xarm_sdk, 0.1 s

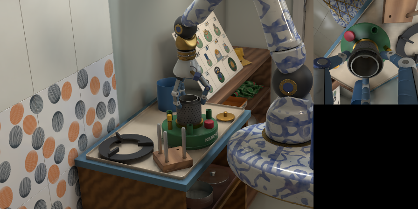R 418 -64 944, 0 -1 -100, 96 27 0, 78, tips 0 -48 146, 39 23 146, -41 24 147. Base. Camera -292 1380 1610, 46 -80 -39, -88 -48 -6
arm.set_servo_cartesian([418.4, -64.1, 943.6, 180.0, 0.7, 105.6])
arm.set_gripper_position(464)
arm.move_thumb(0.0, -47.8, 146.2)
arm.move_index(39.3, 22.6, 146.4)
arm.move_middle(-40.9, 23.5, 146.8)
base.move(0.0, 0.0, 0.0)

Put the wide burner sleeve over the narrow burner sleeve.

arm.set_servo_cartesian([418.5, -64.0, 942.4, 180.0, 0.7, 105.1])
arm.set_gripper_position(383)
arm.move_thumb(0.0, -48.8, 146.2)
arm.move_index(39.3, 22.6, 147.4)
arm.move_middle(-40.9, 23.5, 147.8)
base.move(-0.1, 0.0, 0.0)
